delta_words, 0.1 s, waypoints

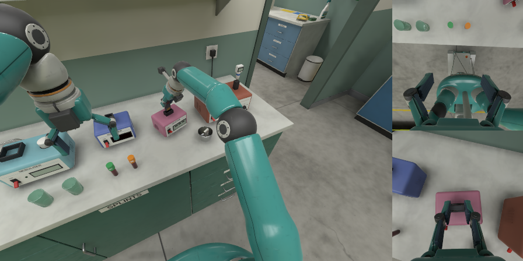R -136 453 620, -39 83 41, 73 0 69, 29. L -248 303 246, 0 100 0, 90 0 43, 96. Camera 615, 0 72 69, 100 0 0

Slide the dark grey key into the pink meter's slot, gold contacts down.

R left 1 down 2 ccw 1 close 28 L right 0
